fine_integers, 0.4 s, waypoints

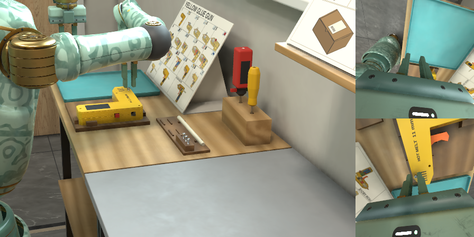R 534 46 76, 0 0 -100, -95 33 0, 14. L 443 259 160, 0 0 -100, 94 -33 0, 25. Base. Camera -347 -1388 616, 56 75 -36, 81 -59 2
53366,4618,7606,18248,-25571,-48,1425,44296,25910,16028,25582,18203,9,2464,0,0,0

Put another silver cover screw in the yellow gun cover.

51550,-9058,8416,18263,-25574,2,2025,44275,25886,16044,25582,18204,19,2464,-6,-4,-1
